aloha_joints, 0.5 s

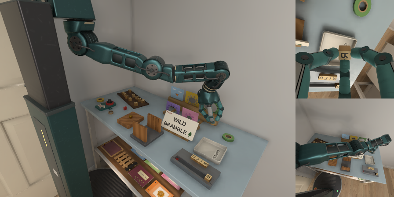R joints 66 69 30 21 -112 40, 354 -552 142, 8 -31 -95, -24 -93 29, 16, tips 0 -20 152, 17 10 152, -8 5 152. Torso joints 631. Camera -330 -689 538, 72 55 -42, 62 -79 2
[1.156, 1.203, 0.523, 0.372, -1.958, 0.694, 0.11, 0.000, -0.020, 0.152, 0.017, 0.010, 0.152, -0.008, 0.005, 0.152, 0.631]

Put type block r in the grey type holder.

[1.339, 1.125, 0.619, 0.647, -1.810, 1.376, 0.01, 0.000, -0.017, 0.151, 0.014, 0.008, 0.151, -0.006, 0.003, 0.151, 0.631]
